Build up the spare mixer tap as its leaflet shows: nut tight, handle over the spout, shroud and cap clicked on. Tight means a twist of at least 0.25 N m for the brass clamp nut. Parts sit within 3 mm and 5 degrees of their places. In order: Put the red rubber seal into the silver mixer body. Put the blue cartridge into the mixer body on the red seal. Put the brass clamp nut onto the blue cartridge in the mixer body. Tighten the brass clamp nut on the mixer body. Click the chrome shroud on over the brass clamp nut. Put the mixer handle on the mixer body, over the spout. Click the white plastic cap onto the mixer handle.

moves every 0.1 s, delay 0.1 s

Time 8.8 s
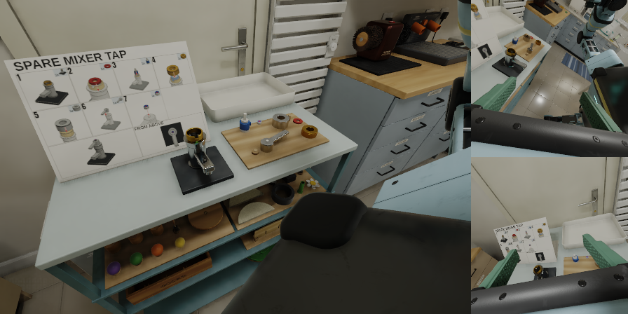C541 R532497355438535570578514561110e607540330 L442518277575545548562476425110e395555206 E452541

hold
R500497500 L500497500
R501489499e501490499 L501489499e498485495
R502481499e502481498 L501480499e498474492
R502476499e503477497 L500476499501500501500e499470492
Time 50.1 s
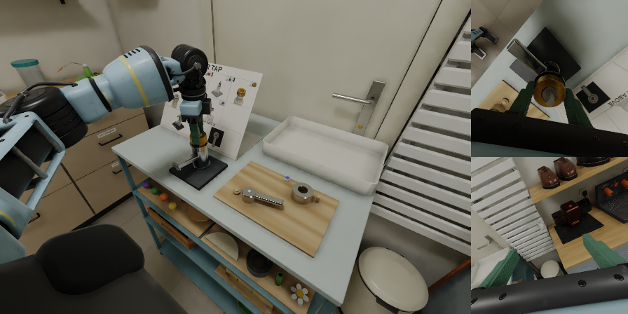C538 R632498211565535567568514428110e612541132 L473586383500600500509500600049e416544334 E537538

L500500500500540500500
L500500500499552500500
L500500500499555500500
L500500500499555500500
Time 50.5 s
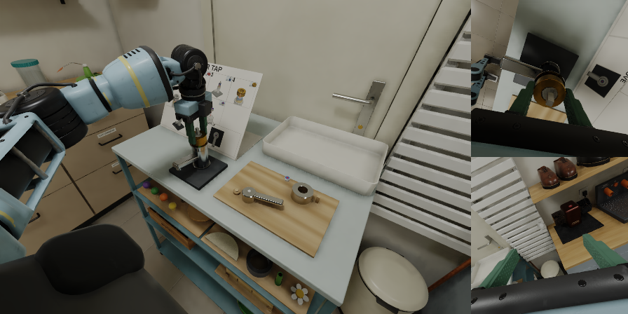C538 R632498211565535567568514428110e612541132 L473586383500600500555500584049e416544334 E537538

L500500500499555501500
L500500500499555501500e502497501
L500500500499555501500
L500500500500555501500
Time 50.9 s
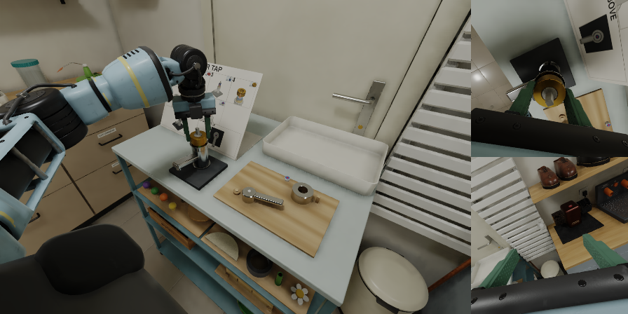C538 R632498211565535567568514428110e612541132 L473586383501600500599499517049e416544334 E537538

L500500500500556501500
L500500500500556501500
L500500500500555501500
L500500500500556501500
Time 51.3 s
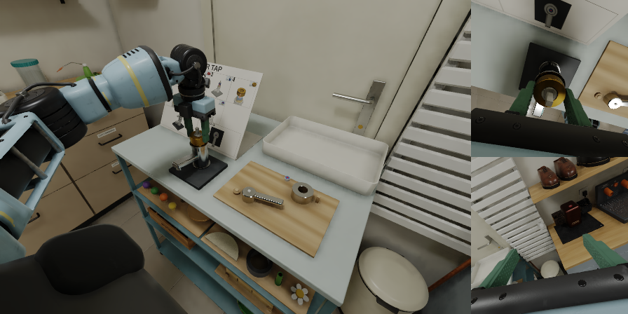C538 R632498211565535567568514428110e612541132 L473585383501600500579499439049e416544334 E537538

L500500500500555501500e500496500
L500500500500555500500
L500500500500555500500
L500500500500555500500
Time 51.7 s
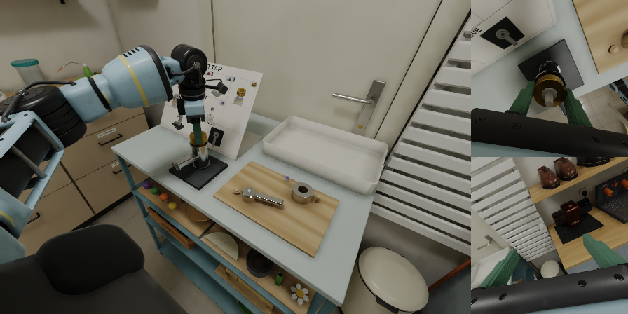C538 R632498211565535567568514428110e612541132 L473586383500600500499500400049e416543334 E537538

L500500500499556500500
L500500500499555500500
L500500500499555501500
L500500500499556501500
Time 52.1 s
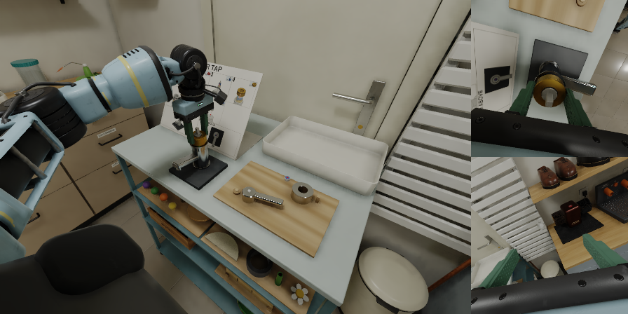C538 R632498211565535567568514428110e612541132 L473586383500600500433500426049e415544334 E537538

L500500500499556501500e501497500
L500500500499556501500
L500500500500555501500
L500500500500555501500
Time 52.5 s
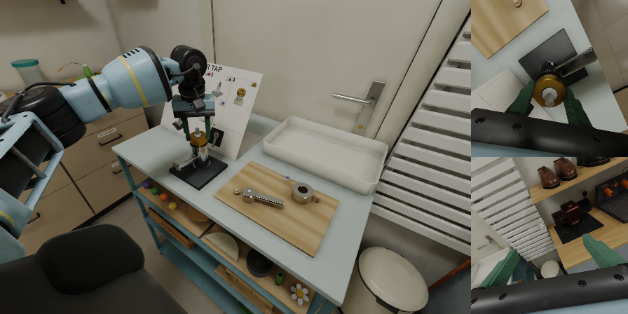C538 R632498211565535567568514428110e612541132 L473586383501600500400501500049e415544334 E537538

L500500500500554501500
L500500500500537501500
L500500500500515501500
hold
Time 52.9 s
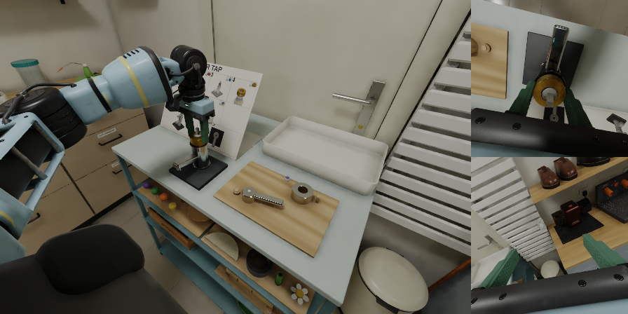C538 R632498211565535567568514428110e612541132 L473586383501600500424501565049e416544334 E537538

hold
L500500500500500501514
L500500500500500501510
hold
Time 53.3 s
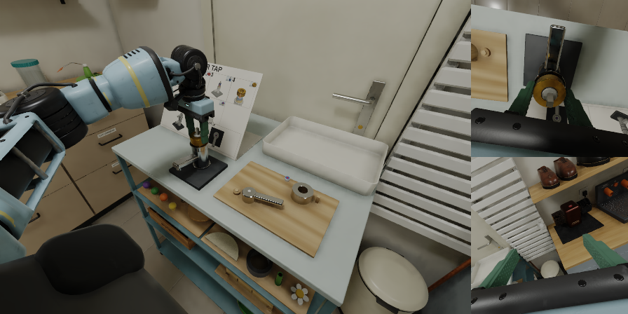C538 R632498211565535567568514428110e612541132 L473586383500600499426501567060e416544334 E537538

hold
L500500500501491500500
L500500500501470500500
L500500500500453500500e500497500
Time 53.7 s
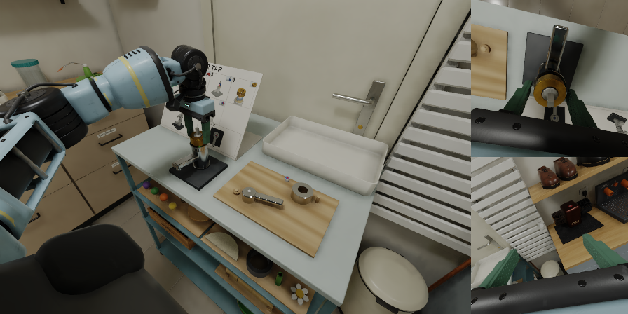C538 R632498211565535567568514428110e612541132 L473586383500600500414500551059e416544334 E537538

L500500500500446500500
L500500500501444500500
L500500500501445499500
L500500500501444499500
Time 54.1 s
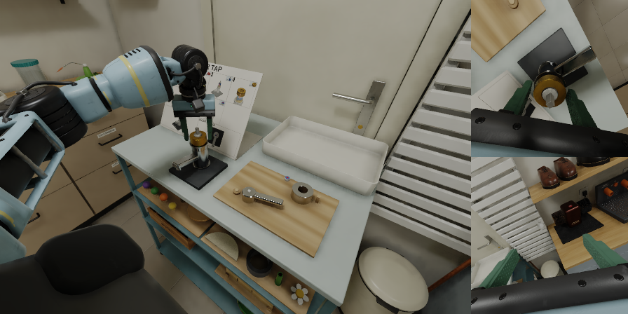C538 R632498211565535567568514428110e612541132 L473586383500600500401499483059e416543334 E537538

L500500500500445500500
L500500500500445500500e502498501
L500500500500445500500
L500500500501445500500
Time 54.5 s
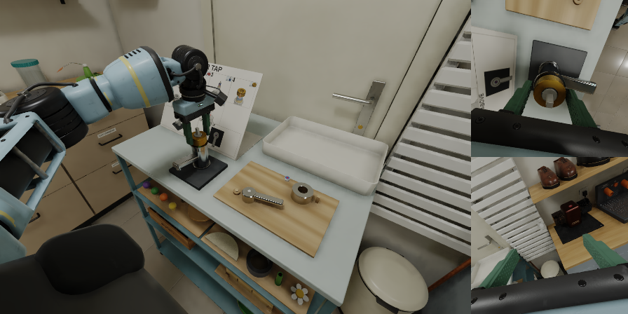C538 R632498211565535567568514428110e612542132 L473586383500600500445500416059e416544334 E537538

L500501500501444500500
L500500500501445500500
L500500500500444499500e499497500
L500500500500445499500
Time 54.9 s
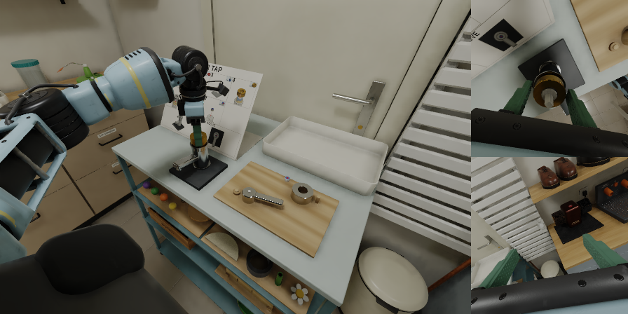C538 R632498211565535567568514428110e612541132 L473586383500600499535500406059e416544334 E537538

L499499500501445500500
L500499500501445500500
L500500500500445500500
L500500500500445500500
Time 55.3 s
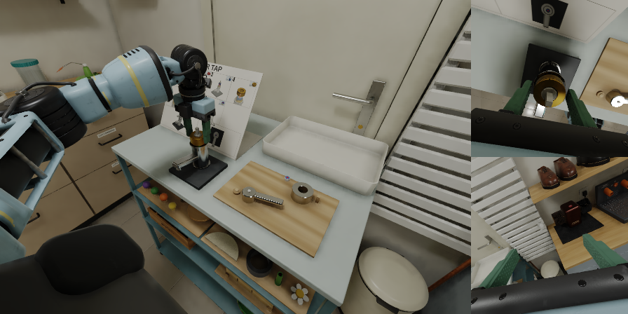C538 R632498211565535567568514428110e612541132 L473586383500600500588500452059e416544334 E537538

L500501500501444500500
L500501500501444500500e501498501
L500500500500445500500
L500499500500445500500
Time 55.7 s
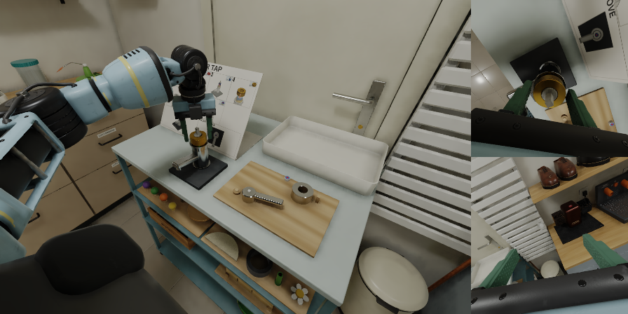C538 R632498211565535567568514428110e612541132 L473586383500600500591500542059e416544334 E537538

L500500500500445500500
L500500500501445500500
L500500500501445500500
L500500500500453500500e500497500
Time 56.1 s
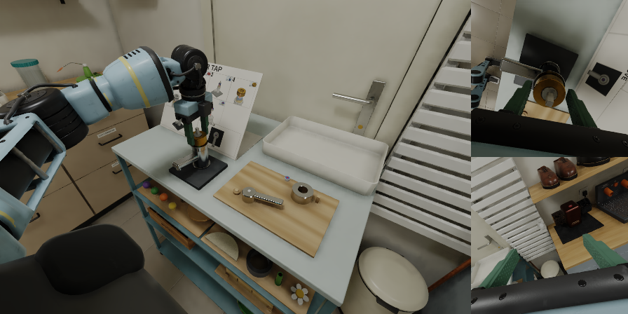C538 R632498211565535567568514428110e612541132 L473586383500600500541500591059e416544334 E537538

L500500500500474500500
L500500500500492500500
hold
L500500500500500500479
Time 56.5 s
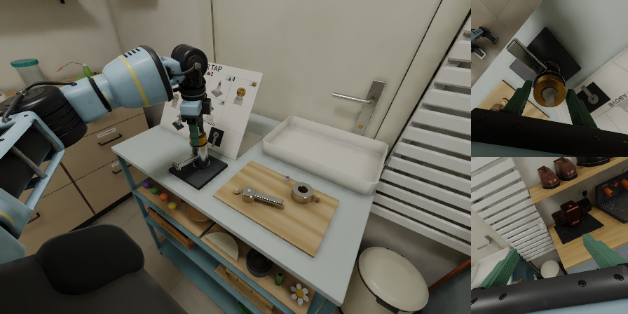C538 R632498211565535567568514428110e612541132 L473586383500600500508500600059e416544334 E537538

hold
hold
hold
L500500500500509500500
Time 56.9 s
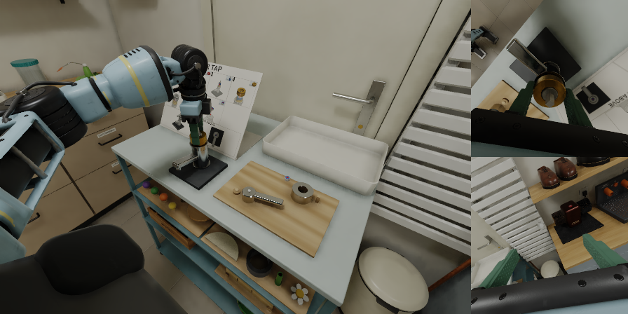C538 R632498211565535567568514428110e612541132 L473586383500600500508500600050e416544334 E537538

L500500500500530500500
L500500500500548500500
L500500500499554500500
L500500500499556500500
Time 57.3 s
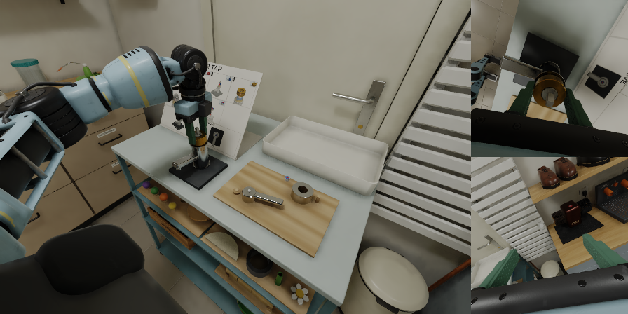C538 R632498211565535567568514428110e612541132 L473586383500600500554500584050e416544334 E537538

L500500500499556500500
L500500500499555501500
L500500500499556501500e501497500
L500500500499556501500
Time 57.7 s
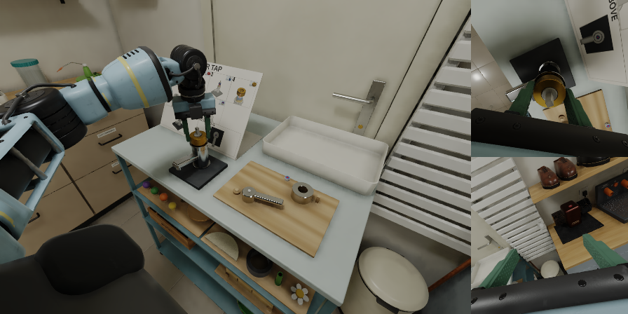C538 R632498211565535567568514428110e612541132 L473586383501600500600499507050e415544334 E537538

L500500500499556501500
L500500500500555501500
L500500500500555501500
L500500500500555501500
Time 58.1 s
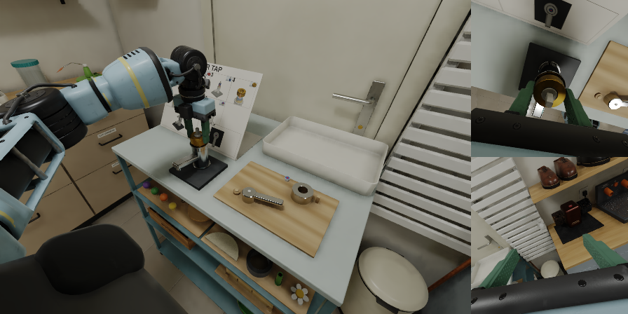C538 R632498211565535567568514428110e612541132 L473586383501600500579499439050e416544334 E537538

L500500500500556501500
L500500500500556501500e500497500
L500500500500555501500
L500500500500555500500
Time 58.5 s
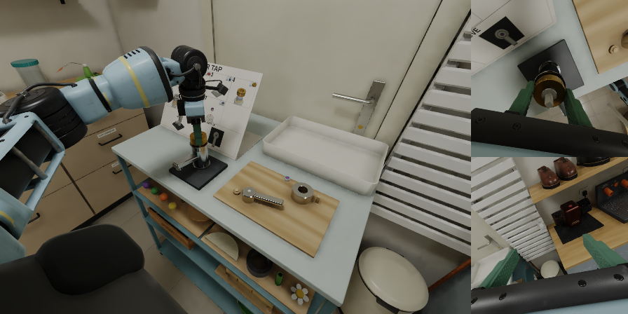C538 R632498211565535567568514428110e612541132 L473586383500600500509500400050e416544334 E537538

L500500500500556500500
L500500500500555500500
L500500500499555500500
L500500500499555500500
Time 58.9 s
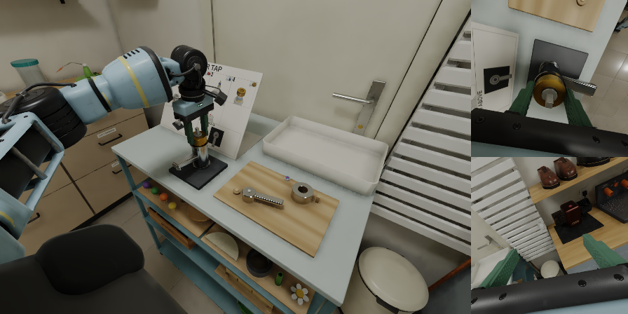C538 R632498211565535567568514428110e612541132 L473586383500600500426500433050e415544334 E537538

L500500500499556501500e501497500
L500500500499556501500
L500500500499555501500
L500500500499556501500
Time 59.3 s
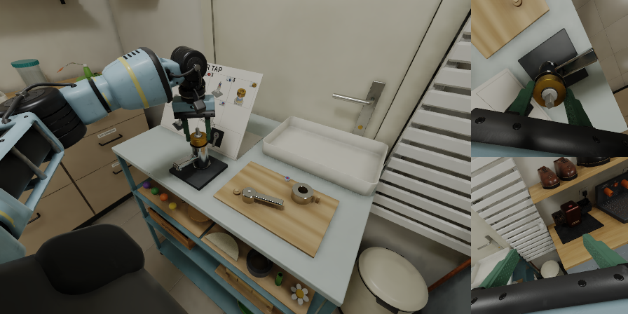C538 R632499211565535567568514428110e612542132 L473587383501600500400501510050e415544334 E537538

L500500500500555501500
L500500500500547501500
L500500500500526501500
hold
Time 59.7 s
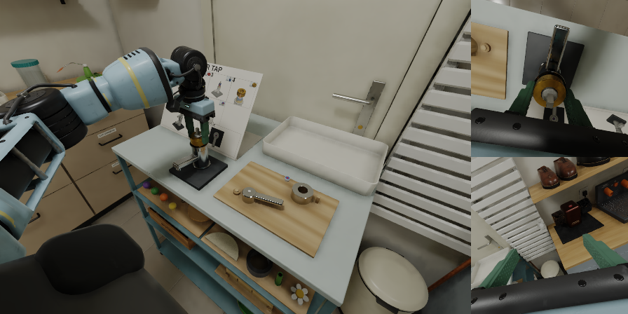C538 R632498211565535567568514428110e612542132 L473587383501600499425501567050e416544334 E537538

hold
L500500500500500501514
L500500500500500501509
L500500500501498501500
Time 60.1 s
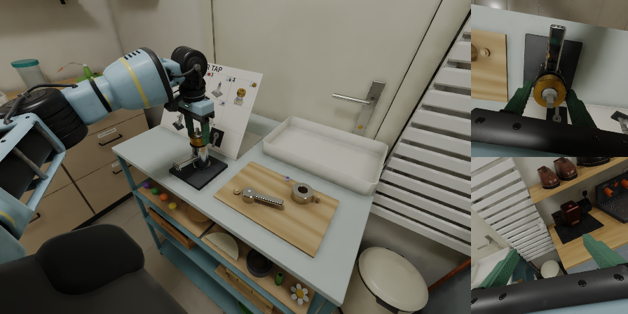C538 R632498211565535567568514428110e612542132 L473587383500600499426501567063e416544334 E537538

L500500500501481500500
L500500500500460500500e500497500
L500500500500448500500
L500499500501445500500
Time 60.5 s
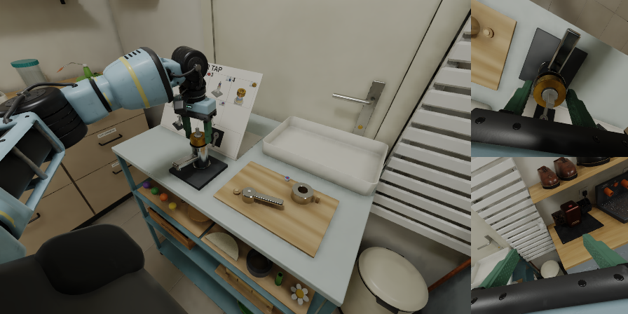C538 R632498211565535567568514428110e612541132 L473586383500600500406500534059e416544334 E537538

L500500500501445500500
L500500500500444499500
L500500500500445499500
L499500500500444500500e500499500
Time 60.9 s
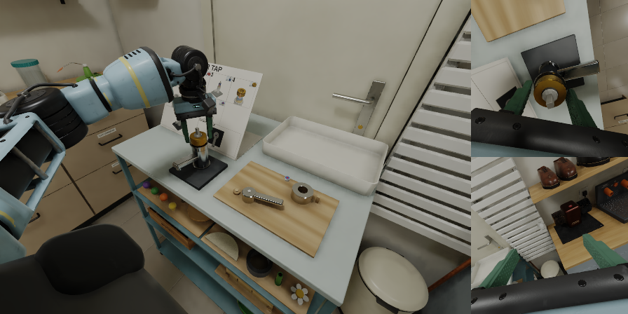C538 R632498211565535567568514428110e612541132 L473586383500600500417500445059e416544334 E537538

L500500500501445500500
L501500500501445500500
L500501500500444500500
L500500500500444500500e500497500
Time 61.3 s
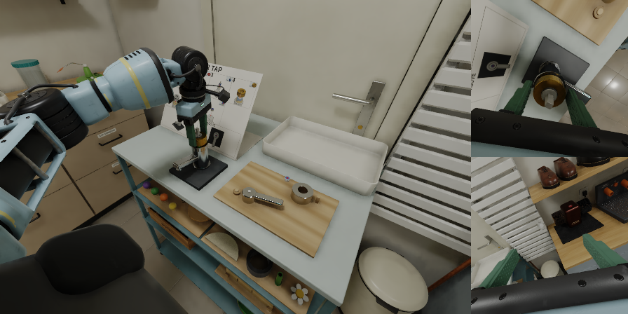C538 R632499211565535567568514428110e612542132 L473587383500600500474500404059e416545334 E537538

L500500500501445500500
L500499500501445500500
L500500500501445499500
L500500500501444500500
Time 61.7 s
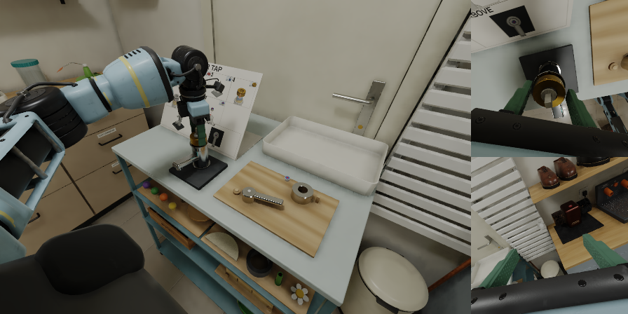C538 R632498211565535567568514428110e612541132 L473586383500600500561500421059e416544334 E537538

L500500500500444500500
L500500500500445500500
L500500500500445500500e500497500
L500500500501445500500
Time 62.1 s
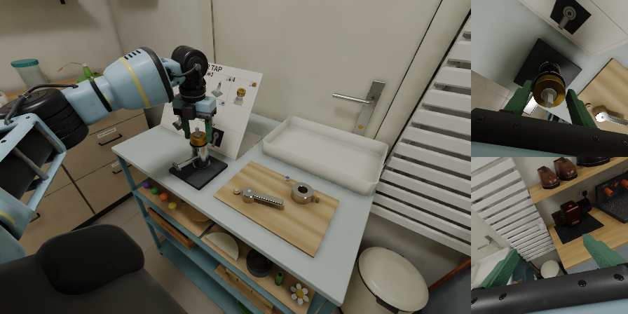C538 R632498211565535567568514428110e612541132 L473586383500600499600500492059e416544334 E537538

L500500500501445500500
L500500500500445500500
L500500500500445500500
L500500500501445500500
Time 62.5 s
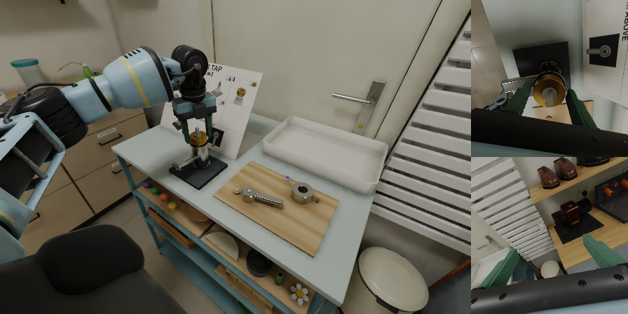C538 R632498211565535567568514428110e612541132 L473586383500600499580500560059e416544334 E537538

L500500500501445500500
L500500500500446500500e499497499
L500500500500463500500
L500500500500485500500
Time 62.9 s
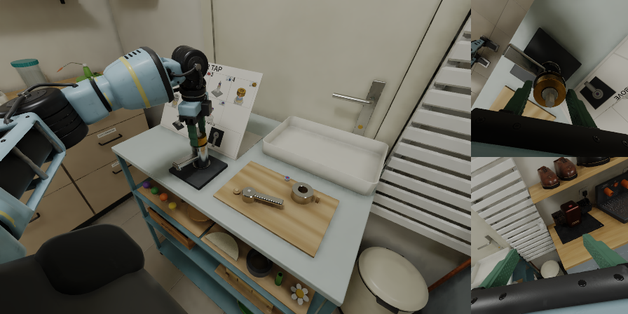C538 R632498211565535567568514428110e612541132 L473586383500600500514500599059e416544334 E537538

hold
L500500500500500500480
hold
hold
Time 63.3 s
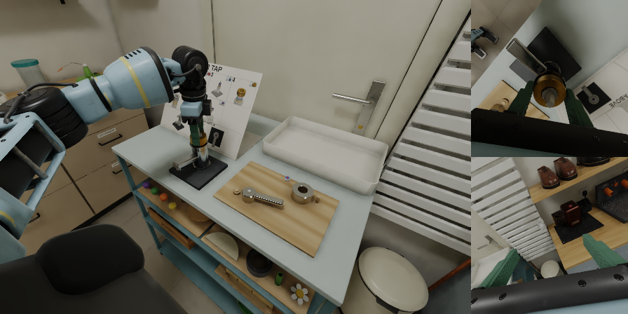C538 R632498211565535567568514428110e612541132 L473586383500600500508501600050e416544334 E537538

hold
L500500500500502500500
L500500500500517500500
L500500500500536500500
L500500500500546500500
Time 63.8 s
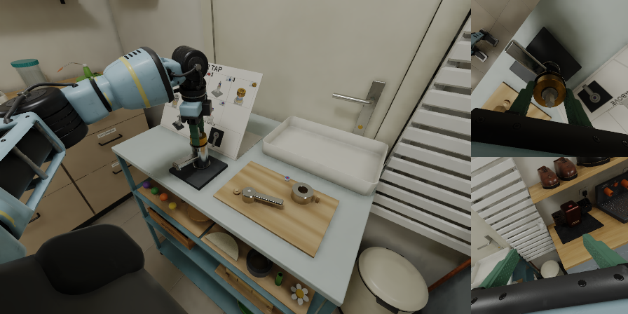C538 R632498211565535567568514428110e612541132 L473586383500600500525500597049e416544334 E537538

L500500500499549500500
L500500500499550500500
L500500500499550500500
L500500500499549500500
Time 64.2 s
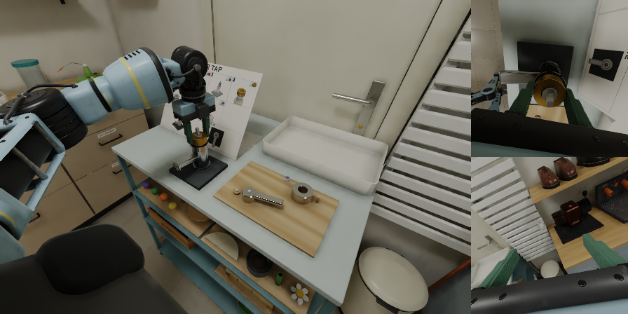C538 R632498211565535567568514428110e612541132 L473586383500600500583500555049e416545334 E537538

L500500500499549501500
L500500501499550501500e501496500
L500500501500550501500
L500500501500550501500
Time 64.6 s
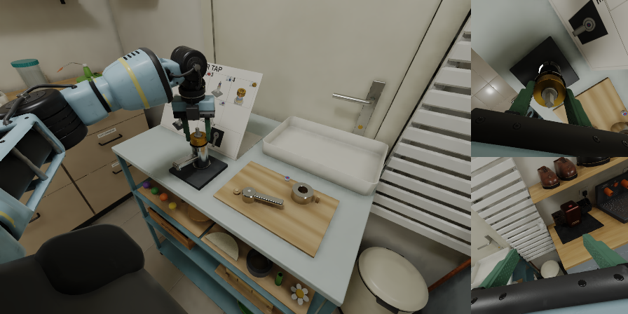C538 R632498211565535567568514428110e612541132 L473586383501600500600499495049e416544334 E537538

L500500501500549501500
L500500501500549501500
L501500501500549501500
L501500500500543501500
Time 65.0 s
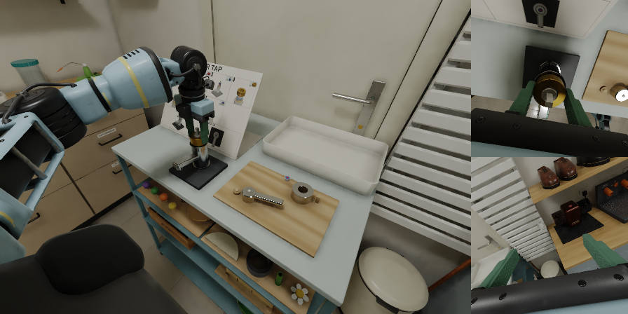C538 R632498211565535567568514428110e612541132 L473586383500600499570499429049e416544334 E537538

L501500500500535500500
L501500500500526500500
L501500500500519500500
L500500500500513500500
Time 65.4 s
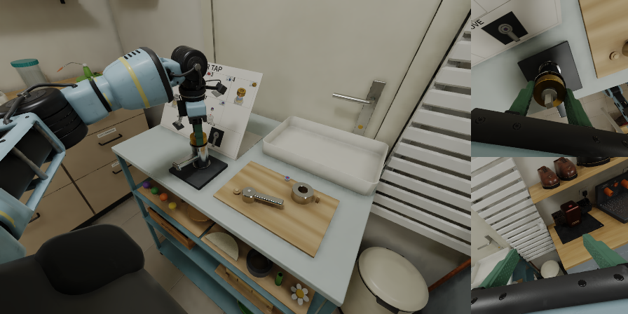C538 R632498211565535567568514428110e612541132 L473586383500600499522500402049e416544334 E537538

L500500500500508500500
hold
hold
L500500500500502500515
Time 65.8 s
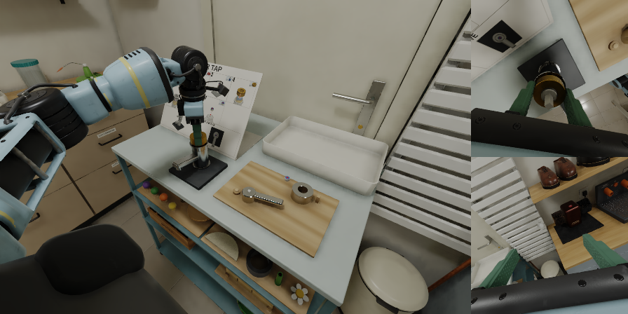C538 R632498211565535567568514428110e612541132 L473586383500600500513500401049e416544334 E537538

L500500500500502500510
L500500500500501500500
hold
L500499500500500500505
L500492500
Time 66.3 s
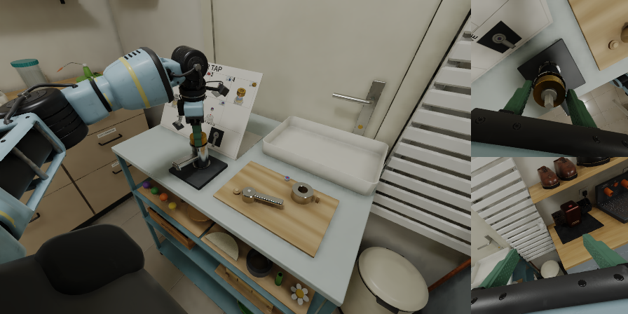C538 R632498211565535567568514428110e612541132 L473586383500600500512500401059e416544334 E537538

L500482500
L507473497500499499500e505488501
L517468492501498497500e509486503
L531479486501496495500e509492502
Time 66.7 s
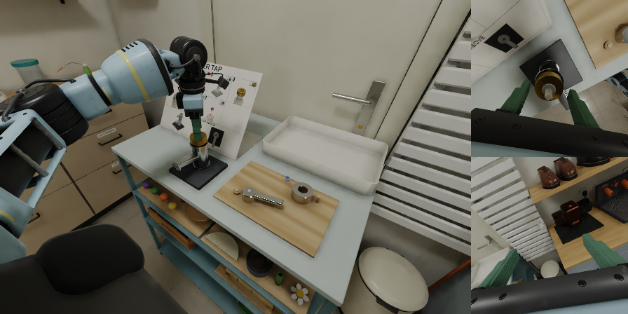C538 R632498211565535567568514428110e612542132 L475578382501600500513500401064e418541335 E537538

L542496481501494493500
L547507479501494493500
L548512479501494492514
L549513479502493492500
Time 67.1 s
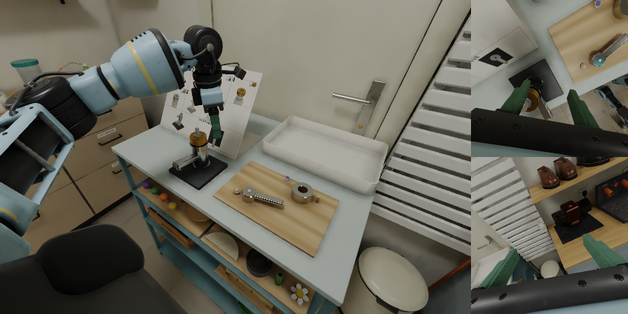C538 R632498211565535567568514428110e612541132 L490575375509600502519500402064e422541336 E537538

L548513479502493492500
L547513479502494492500
L547513479503494492500
L548513479503494492500e523505503
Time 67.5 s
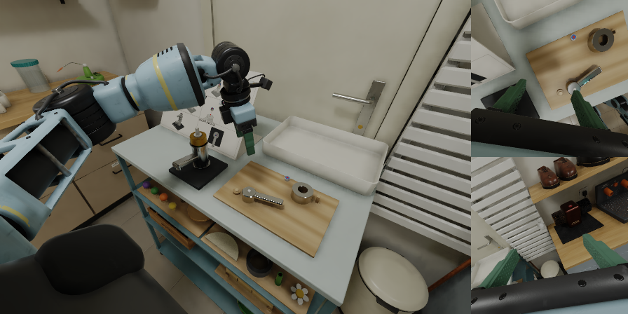C538 R632498211565535567568514428110e612541132 L514582365521597507530500405078e432545338 E537538

L548513479503494492500
L546514479503494492500
L546517479503494493500
L543520482503494493500
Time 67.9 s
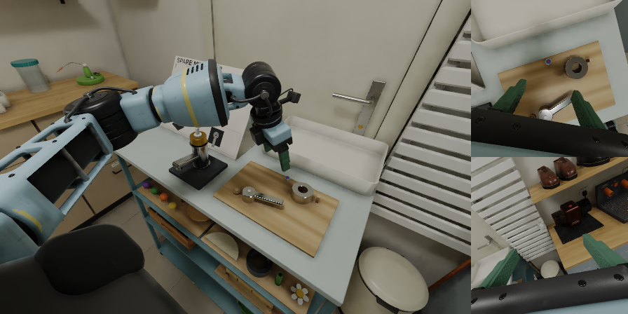C538 R632498211565535567568514428110e612541132 L531587357530595512538500408078e440547339 E537538

L539523483503495494500
L528524487502496495500
L516522493
L506514498501499499500
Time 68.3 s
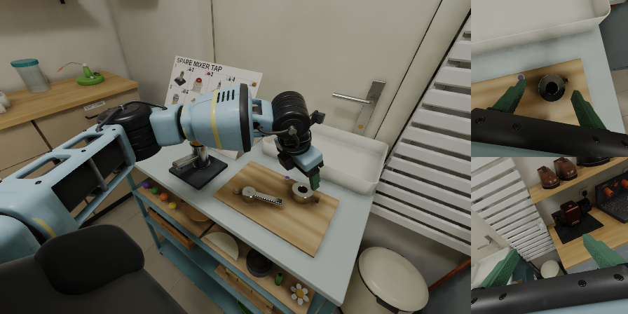C538 R632498211565535567568514428110e611541132 L548596350536591518545500411078e451553338 E537538

hold
hold
hold
hold
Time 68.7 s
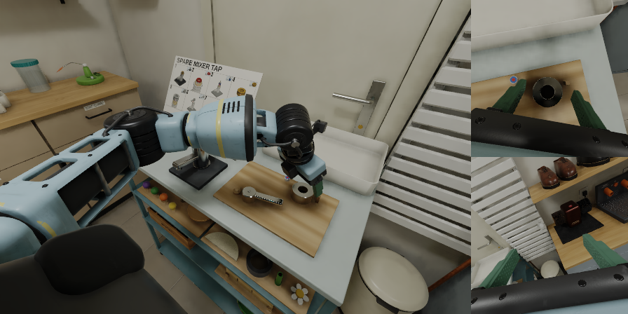C538 R632498211565535567568514428110e612541132 L549600349537591519546500411078e452555337 E537538

L499508500500500500494
L498516500
L499520499
L500517499e499505499
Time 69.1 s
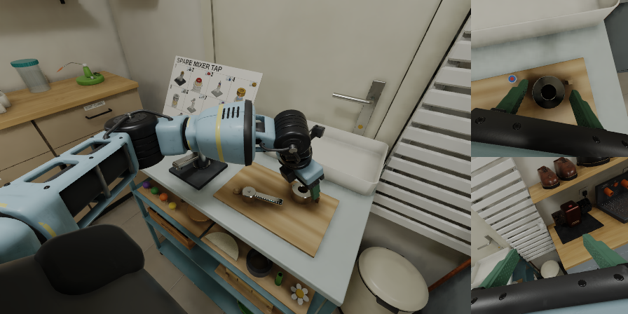C538 R632498211565535567568514428110e612541132 L549604349537591519546500411072e452556337 E537538

L500510500e499500500
Le499500500
hold
L500500500500500500475
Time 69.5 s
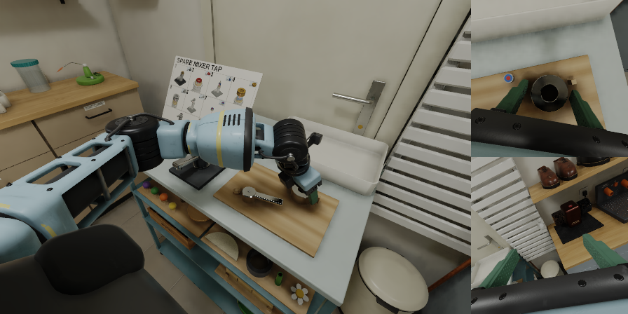C538 R632498211565535567568514428110e612541132 L549608349537591519546500411072e452558337 E537538

hold
hold
hold
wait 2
L500490500
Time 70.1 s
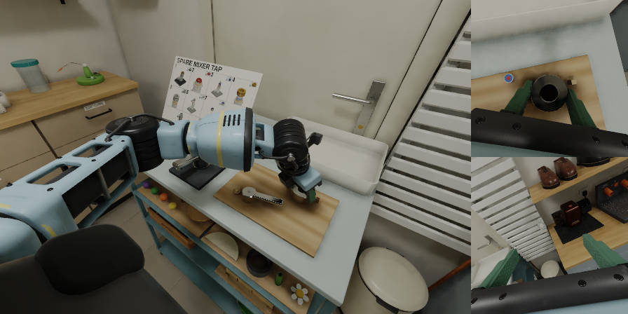C538 R632498211565535567568514428110e612541132 L549608349537591519546500411057e452558337 E537538

L499477500
L494463503500499499500
L487457506500497500500
L478456511500496500500
